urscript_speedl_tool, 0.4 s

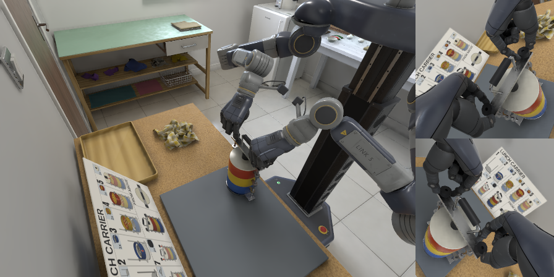R 106 498 545, 0 100 0, -61 0 -79, 3, tips 3 32 125, 26 55 126, 6 45 71, -10 41 64, -21 40 57. L 165 500 419, 0 100 0, 100 0 -4, 11, tips 16 -26 124, 16 -59 126, 6 -45 63, -10 -43 56, -22 -42 51. Base. Camera 707, 1 69 72, 100 -2 0

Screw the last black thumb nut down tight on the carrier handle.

speedl(in_tool([0.000, 0.000, 0.000, 0.00, 0.00, 0.00]), a=5) # right
rq_move(255) # right
set_thumb([0.015, -0.002, -0.004]) # right
set_index([-0.015, 0.006, -0.001]) # right
set_middle([0.000, 0.000, 0.000]) # right
set_ring([0.000, 0.000, 0.000]) # right
set_little([0.000, 0.000, 0.000]) # right
speedl(in_tool([0.000, 0.000, 0.000, 0.00, 0.00, 0.00]), a=5) # left
rq_move(255) # left
set_thumb([0.000, 0.000, 0.000]) # left
set_index([0.000, 0.000, 0.000]) # left
set_middle([0.000, 0.000, 0.000]) # left
set_ring([0.000, 0.000, 0.000]) # left
set_little([0.000, 0.000, 0.000]) # left
set_base([0.000, 0.000, 0.000])
